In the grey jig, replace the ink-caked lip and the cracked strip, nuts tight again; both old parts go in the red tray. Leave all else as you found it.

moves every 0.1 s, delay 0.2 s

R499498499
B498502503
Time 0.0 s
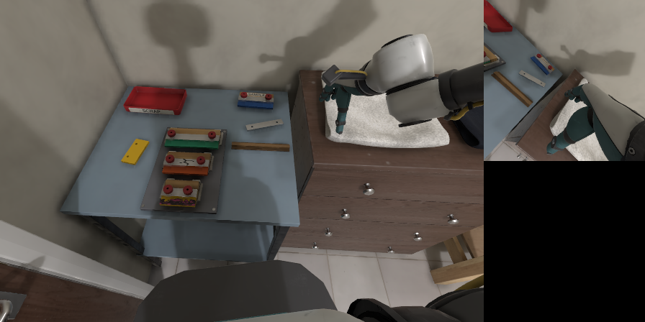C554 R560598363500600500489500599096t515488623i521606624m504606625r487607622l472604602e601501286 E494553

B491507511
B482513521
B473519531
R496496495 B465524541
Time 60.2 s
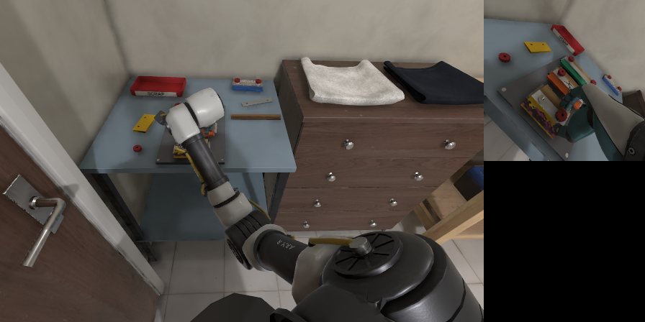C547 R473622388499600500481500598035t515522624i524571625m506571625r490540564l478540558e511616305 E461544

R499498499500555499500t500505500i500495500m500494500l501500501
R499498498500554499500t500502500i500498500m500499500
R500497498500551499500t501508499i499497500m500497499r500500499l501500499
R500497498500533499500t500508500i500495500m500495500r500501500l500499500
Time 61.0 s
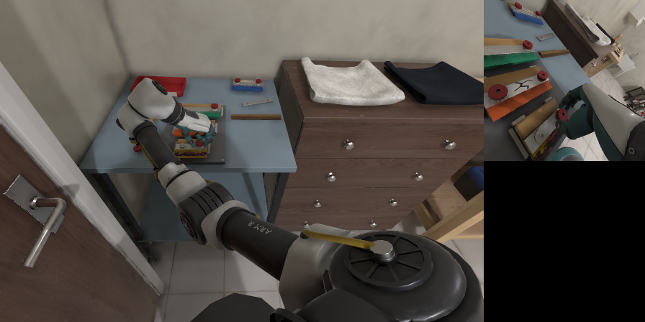C547 R474622387501600500589499545022t515529624i524566626m506565625r490541566l479539559e490598310 E461544

R499498499500495500500t502520494i499492497m500493496l501500497
R499498499500475501500m500492497r500500497l501500497
R500498499500456501500i499490497r500500497l501501497
R500498498500447500500t501516495r500500497l501500498
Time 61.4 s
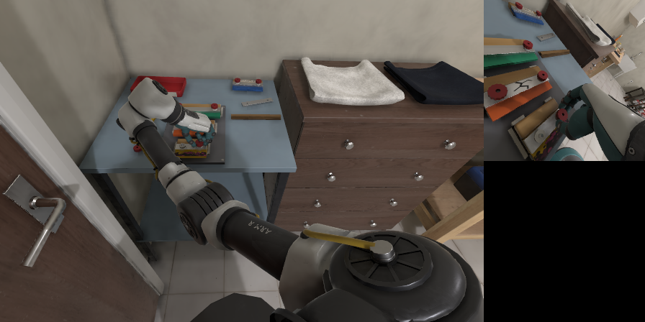C547 R474622388501600500588499547019t515530623i524564625m506564624r490540564l479539558e490598310 E461544

R500498499500445500500r500500497l500500498
R500498499500446500500r500500497l500500498
R500498499501446500500
R500498499501445500500t500517495i498492498r500501497l500501498
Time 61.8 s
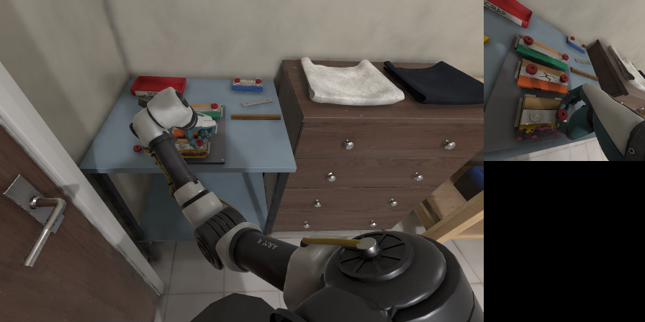C547 R473622388500600499535501594018t516530624i524563625m506563624r490540561l479540555e499611303 E461544

R500498499500446500500
R500498499499445500500
R500498499499445500500r499501499l500501499
R499498498499445500500
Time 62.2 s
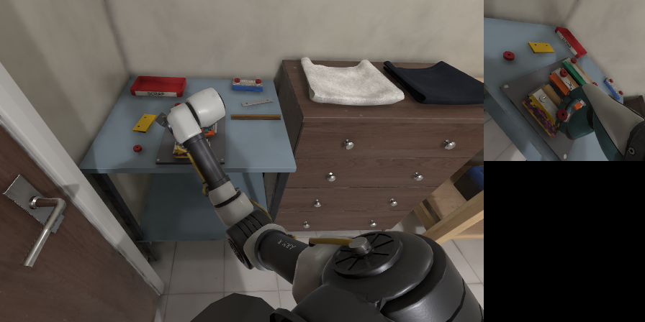C547 R473622388501600500456500590018t516530624i524564625m506563624r490541557l479541552e516616307 E461544

R500498498499446501500
R500498499499446501500r500502499
R500498499499446501500
R500498498499449500500
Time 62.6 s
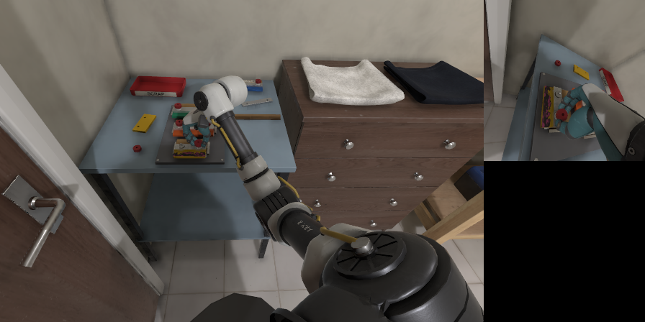C547 R473622387501600500405501530018t516530624i524564625m506563624r490542556l478542551e529608319 E461544

R500498498500454500500t499513496i499493498m500495498
R499498498500470501500t500504499i500498499m500498499
R500498498500489500500t500499500i500501500m500501500r500499500
R500498498501515500500t500497500i500503500m500503500
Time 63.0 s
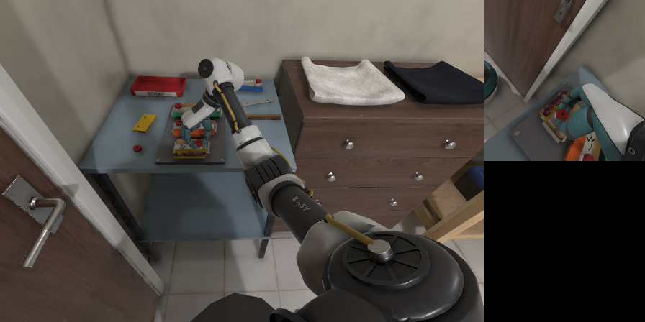C547 R473622387501600500410501457018t516530624i524564625m506563624r490543556l478542551e520593330 E461544

R501498498501537500500t500496500i500505500m500505500
R501498498500548500500t499494500i500507500m500507500r500500503l500500503
R500498498500552500500i500505500r500499504l500499503
R499499498500554500500r500498507l501498506
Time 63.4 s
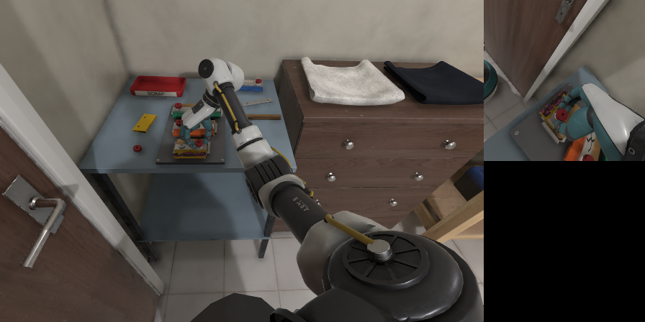C547 R473622387501600500404501472025t516527624i524567625m506566624r490542556l478542551e524598328 E461544

R498498498500555500500
R499498499500554500500m500501500r500500503l500500503
R499499499501554500500m500500501r500500502l500500502
R500499499501555499500r500500502
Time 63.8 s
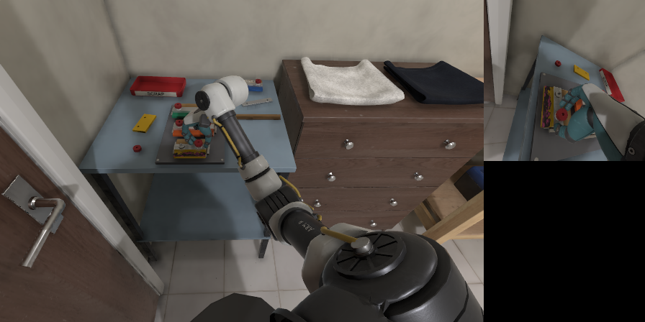C547 R473622387500600500413501548035t516522624i524572625m506571625r490540563l479539557e528611317 E461544

R500499498500555499500t499500500
R499498499500555499500r500500501
R499499499500554499500r500500501
R499499498500554499500
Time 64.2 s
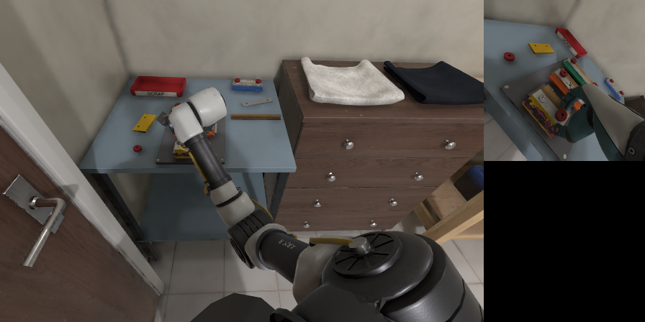C547 R474622388499600500475500597035t515522624i524572625m506572625r490540565l478539559e512616305 E461544

R499498498500555499500t500502500i500499500m500497499l500500501
R499498499499555499500t500511500i500489500m500489499
R499498499499554499500t500511500m500490500
R500497498500539499500t500501500i499500500m500499500
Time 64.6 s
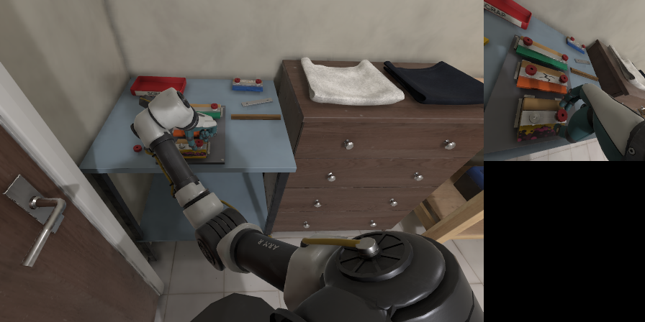C547 R474622388499600500553500585034t515522624i524572625m506571625r490540566l478539559e497609304 E461544

R501497498501517499500t502505498i499501499m500499498r500500499l501500499
Rt503513496i499497498m499495497r500500497l501500497
Rt502518494i499493498m499493497
Rt502516495r500500497l501500497
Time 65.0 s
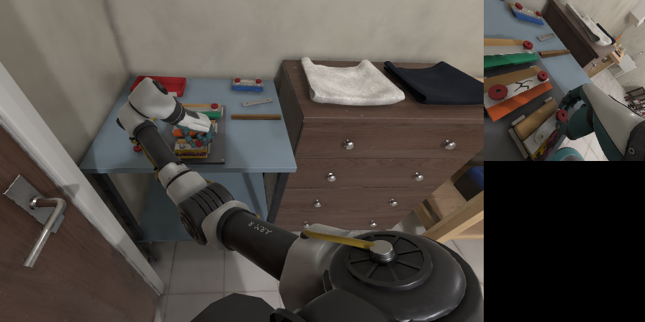C547 R474622387500600500589499545023t514528624i523566625m507565625r490540566l479539560e490598310 E461544

Rt501516495i499492498m500492497r500500497
R500498499500499500500r500500497l500500498
R500498499499482500500t501514496m500493498r500500497l500500498
R500498499499460500500t501510497i499496499m500495499r500500497l500500498
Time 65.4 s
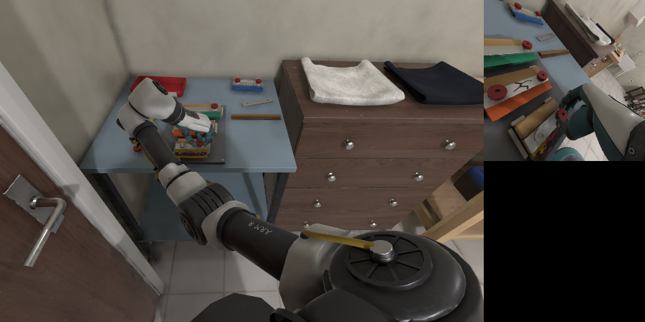C547 R474622387501600500589499545018t515531623i523565624m506563624r490540562l479540556e490598310 E461544

R500498498500449501500l500501498
R500498499500446501500t501512497i499495499r500501498l500501498
R500498499500445500500t500514496i499494498m500494497l500501498
R499498499501445500500t500516495i499493498m500493497r499501498
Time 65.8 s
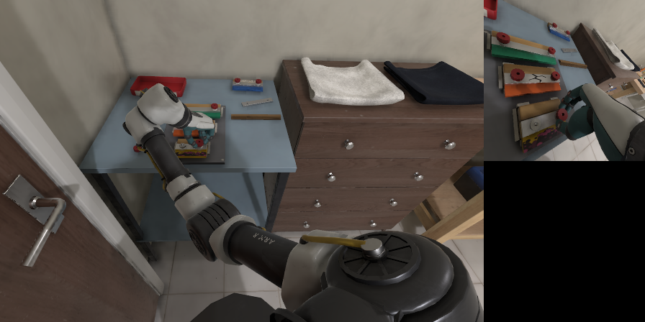C547 R474622388500600499559501581019t516530623i523565625m506563624r490540559l479540553e496607305 E461544

R499498499501446500500t500517495r499501499l500501499
R500498499500446500500
R500498499500445500500t499517495r500502499
R500498499500445500500
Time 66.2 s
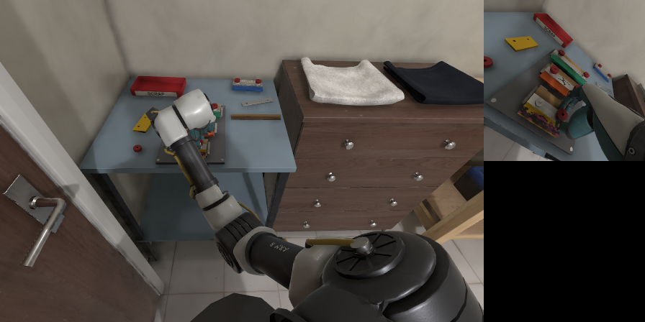C547 R473622388500600500482500598018t516530624i523564624m506562624r490541557l478541551e510615304 E461544

R500498498499446500500
R500498498499446500500
R500498499499445500500
R500498499499445501500
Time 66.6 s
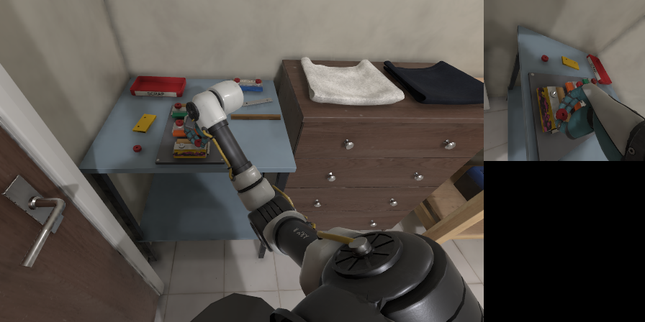C547 R473622388501600501416501554018t515531624i523564624m506563624r490543556l478542551e527612315 E461544

R500498499499448501500
R500498498499451500500t500515495
R499497497500465500500t500507498i500497499m500497499
R500497498500483500500t500499500i500501500m500501500
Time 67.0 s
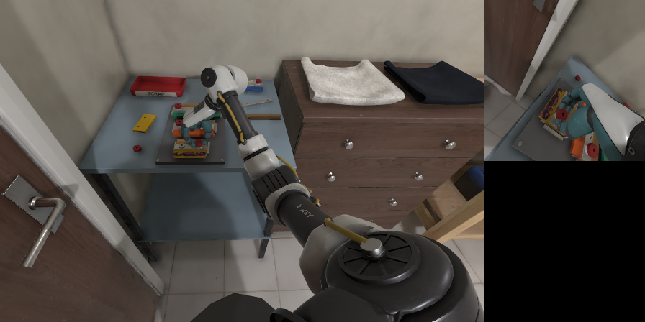C547 R473622388501600500403501478018t515531624i523564625m506563624r490543556l478542551e524599327 E461544

R500498498500508500500t500498500i500503500m500503500
R501498498500532500500t499496500i500504500m500504500
R501499498501546500500t499494500i500506500m500506500r500499502l500499501
R500498498501551500500i500504501m500505501r500498506l500499503
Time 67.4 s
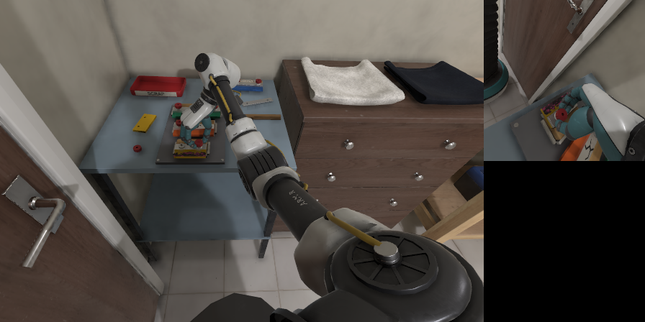C547 R473621387501600500412500453022t516528624i523566625m506564624r490543556l478542551e519592330 E461544

R499498498500554500500m500504501r500499504l500499503
R498498499500555500500l501498506
R498499499500554500500r500498504
R499499499501554500500l501499504
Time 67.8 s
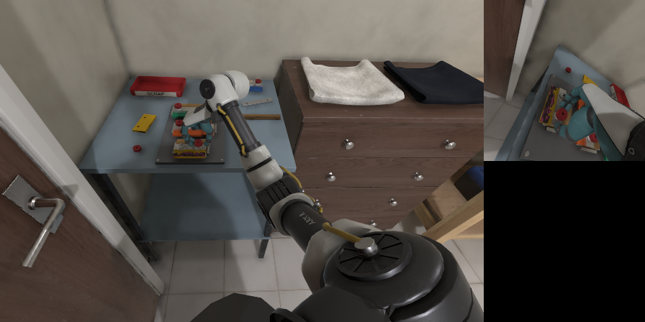C547 R473621387501600500403501524033t514523624i523572625m506571625r490541560l478541554e529607321 E461544

R500499499501555500500
R500498498500556499500r500500502
R500499498500555499500
R499499498500554499500r500501501
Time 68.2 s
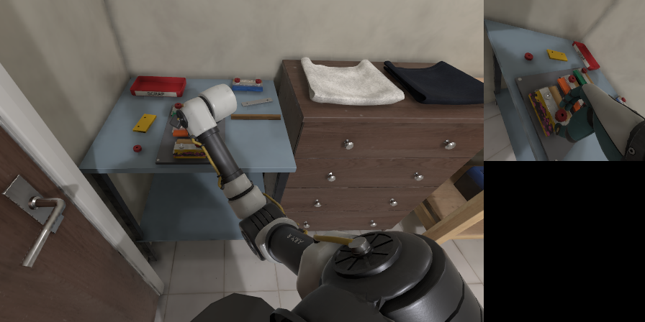C547 R473621388499600500450500587034t514522624i523571626m506572625r490539564l479539559e518616308 E461544

R499499499500554499500r500501501
R499498499499554498500
R499498498499555499500t501510500i501489500m500489500
R499498498500555499500t501503500i500498500m500498500
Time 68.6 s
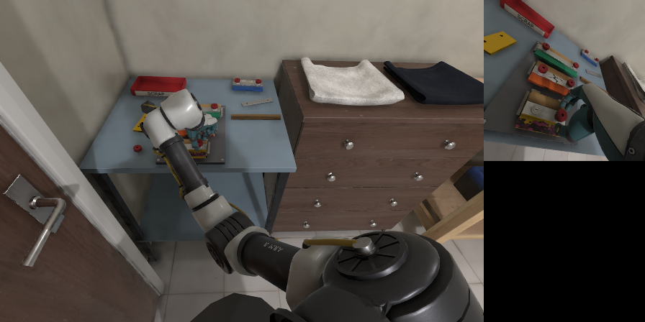C547 R474622388499600500529500596034t514522624i523571626m506572625r490540566l479539559e501612303 E461544

R500498499500544499500i500496500m500497500
R500497499500523499500t500501499i500497499m500498499
Rt501510498i499492498m500493498r500500498l500500499
Rt501517496i499490497m500491497r500500497l500500497
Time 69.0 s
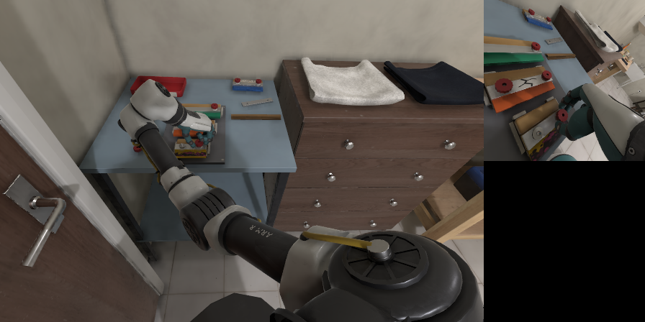C547 R474622388500600500587500549026t515526624i524567626m506567625r490540566l479539559e491599310 E461544

Rt501519495i499491497m500492497r500500497l501500497
Ri499490497m500492497r500500497
Rm499491497r500500497l501501498
R500498499500488500500t502517495r500500497l500500498
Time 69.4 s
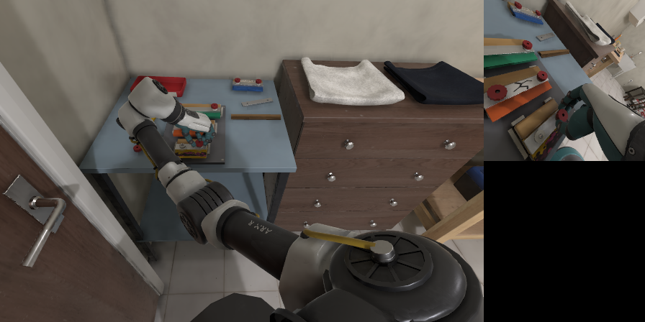C547 R474622388501600500589500545018t515530624i524562625m506563624r490540563l479539556e490597310 E461544

R500498499500467501500r500500497l500500498
R500498498500451501500m500492497r500500497l500500498
R500498498501446500500
R500498498501445499500
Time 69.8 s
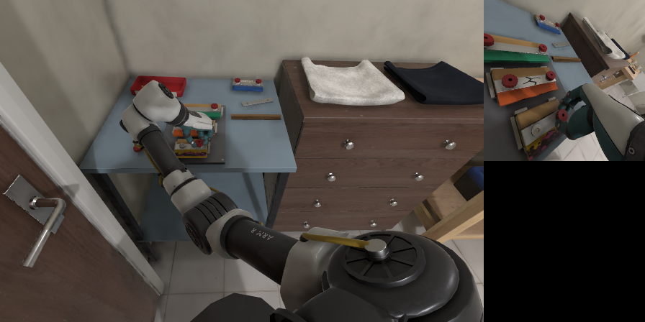C547 R474622388500600499571501571018t516530624i524562625m505562625r490540559l479539554e493602308 E461544

R500498499500446500500t500518494r499501498l500501499
R500498499500445500500
R500498499500445500500
R500498499500445500500t499517494r500502499l500501499
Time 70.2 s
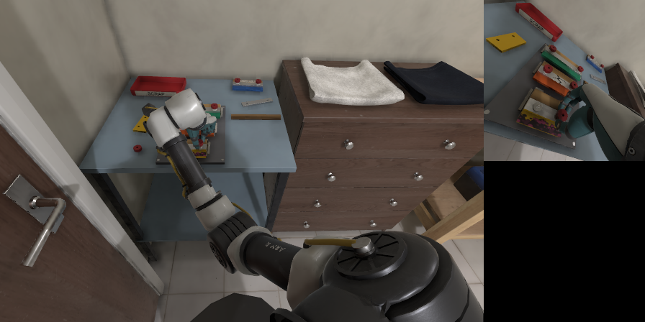C547 R473621388500600500498500600017t517530624i524562625m506562625r490541557l479540552e504614303 E461544

R500498499500445500500
R500498498499445500500
R500498498499445500500
R500498499499446501500
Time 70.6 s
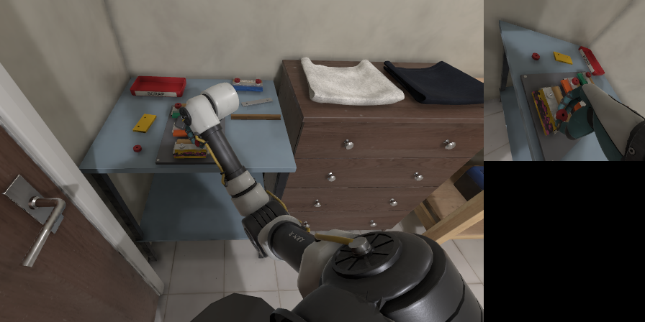C547 R473622388501600501426500567018t516530624i524562625m506562625r490542556l478541551e522614311 E461544

R501498499498446501500
R501498499499447500500
R500498499499450500500
R500497498499460500500t500510498i499495499m500496499
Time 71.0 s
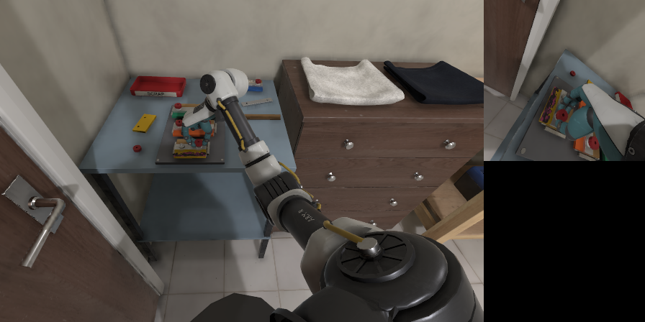C547 R473622387501600500400501492017t516530624i524562625m506562625r490543556l478541551e528604324 E461544

R500497498500476500500t500501500i500499500m500499500
R500498498500500500500t500498500i500502500m500502500
R501498499500525500500t500497500i500504500m500504500
R501499499500542500500t499494500i500508500m500509500r500499502l500499501
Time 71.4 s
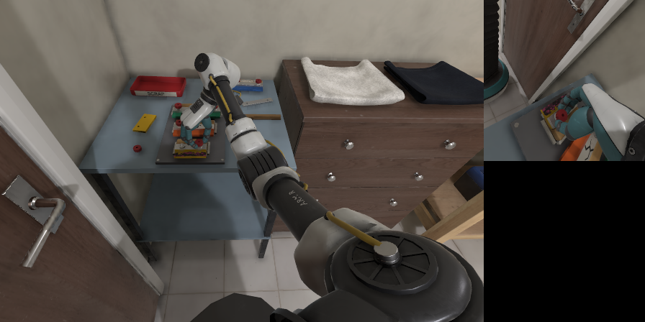C547 R473621387500600500415500448020t516528624i524562625m506562625r490543556l478541551e518591331 E461544

R501499498500550500500i499509500r500499504l500499503
R499498498501553500500t499497500i499505500r500499503
R499498498501555500500r500499506l501499506
R498498498500555500500m501501500
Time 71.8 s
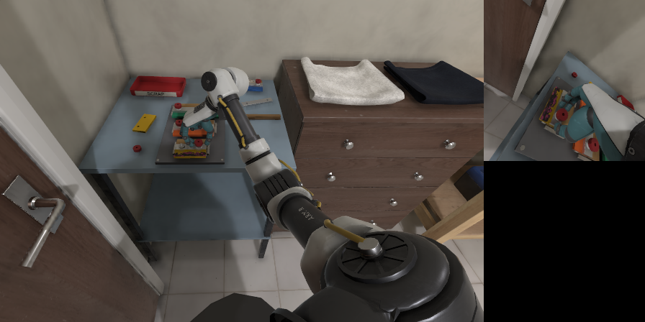C547 R473621387501600500400501507034t515522624i524571625m506571625r490541559l478540553e527602324 E461544

R499499499500555500500r500499505l501499504
R500499499500555500500r500500502
R500499499500554499500r500500502l500500501
R500499498500554499500
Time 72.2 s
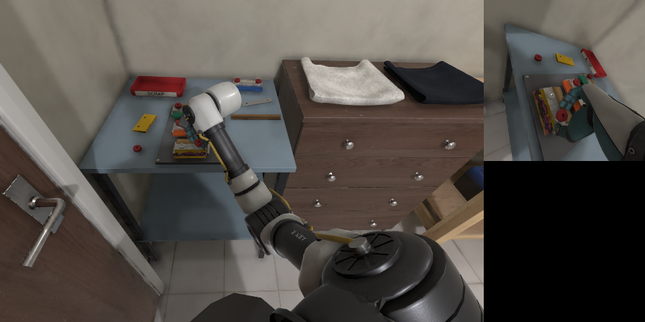C547 R473621388500600500437500578035t515522624i523572625m506572625r490540565l479539559e524614312 E461544

R499499498500554498500
R499498498500556498500
R499498499500555499500
R499499499500554499500t500506500i500493500m500493500
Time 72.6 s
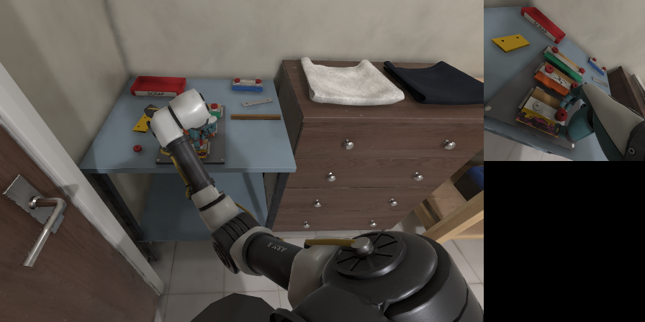C547 R474621388499600500513500599035t515522624i523572625m507572625r490540566l478539559e506614303 E461544

R499498498499555499500t500511500i500489500m500488500
R499497498500550499500t500502500i500499500m500499500
R500497498501530499500t501508498i500497499m499498499r500500498l500500499
Rt502515496i499495498m499495497r500500497l501500497
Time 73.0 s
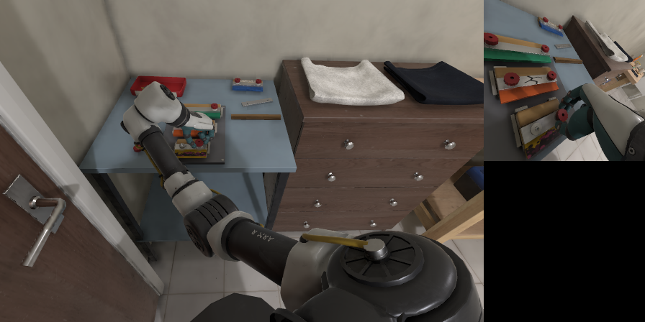C547 R474621388500600500581500559021t515528624i524564625m507564625r490540566l478539559e493603307 E461544

R501498498500501500500t502520494i499490497m499490496r500500497
Rm500492498r500500497l501501497
Rm500493498r500500497
R500498499500494500500r500500497l500500498
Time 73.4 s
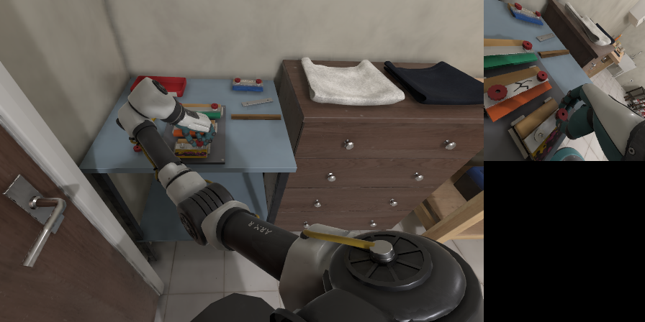C547 R474621387501600500589499545018t515531624i524564625m506564624r490540563l479539557e490598310 E461544

R500498499499475500500r500500497l500500498
R500498499499456500500l500500498
R500498499500449501500r500501497l500501498
R500498499501448501500
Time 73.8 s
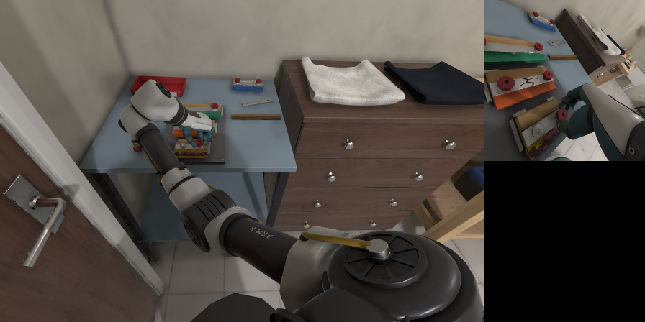C547 R474621387501600499576500565018t515531624i524564625m506563625r490540559l479540554e492601308 E461544

R500498499501447500500
R499498499500447500500r499501499l500501499
R499498499500449500500
R500498499500448500500
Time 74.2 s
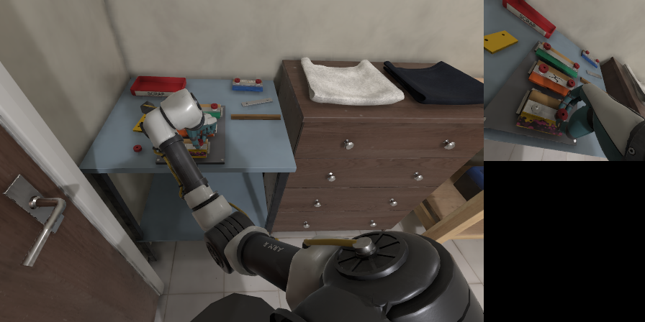C547 R474621388500600500508500600018t516531624i524564625m506563624r490541557l478541552e503613303 E461544

R500498499500447500500r500501499
R500498499500448500500
R500499499499448500500
R500498499499448500500
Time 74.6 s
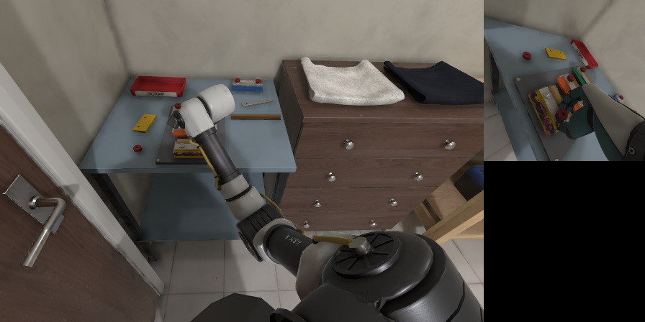C547 R473621388501600501436500577018t516531624i524564625m506563625r490542556l478542551e519615309 E461544

R500498498499448501500
R500497498498454501500
R500495499499473501500
R499494499
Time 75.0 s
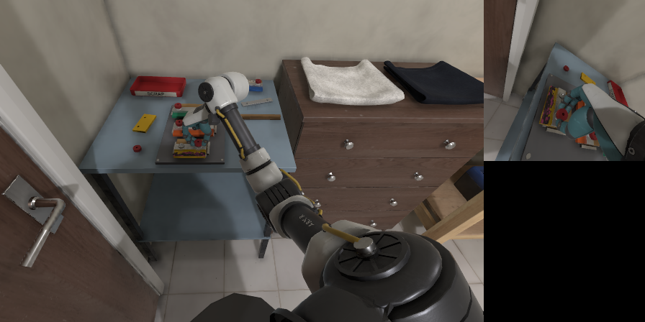C547 R473621387501600501401501512018t515531624i524564625m506563625r490542556l478542551e529607321 E461544

R500492498
R500489498t500517495
R500489499
R500492499
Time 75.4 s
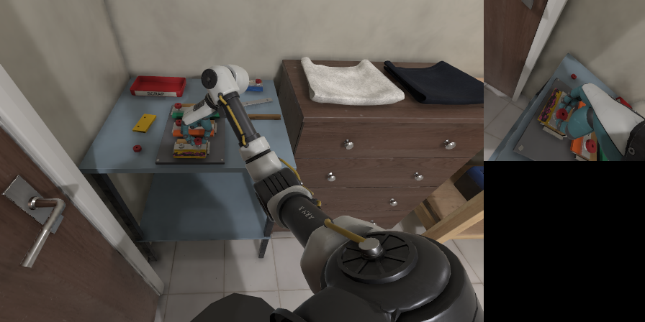C547 R473619387500600500400500496018t515531624i524564625m506564625r490542556l478542551e528602325 E461544

R500495499
hold
hold
hold
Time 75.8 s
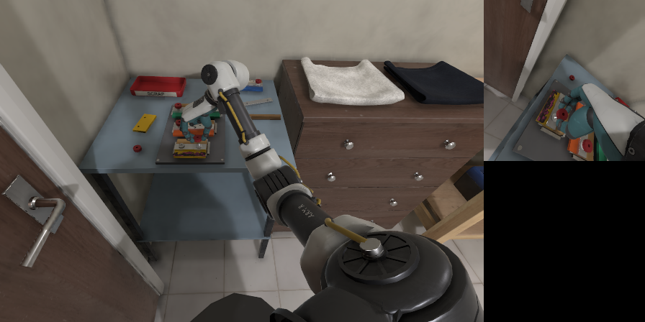C547 R473617387500600500400500496018t514531624i524564625m506564625r490542556l478542551e527601326 E461544

hold
R501496499500502500500
R504494502500506500500
R510491507500514500500
R515491512500523500500
R522491518500533500500
R527493522500541500500
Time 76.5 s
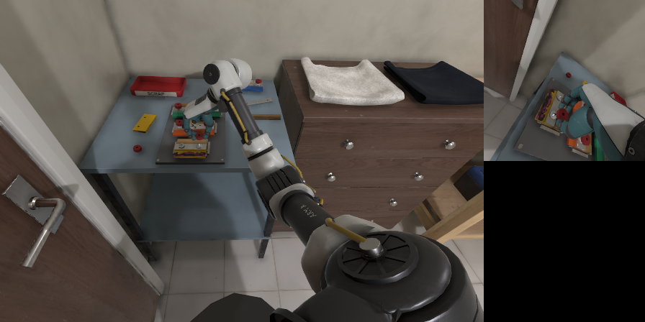C547 R475615389500600500400500507018t514531624i524564625m506564625r490542556l478542551e530601326 E461544

R529495524501544499500
R529497525501545499500
R529499525501546500500
R529502525500545500500
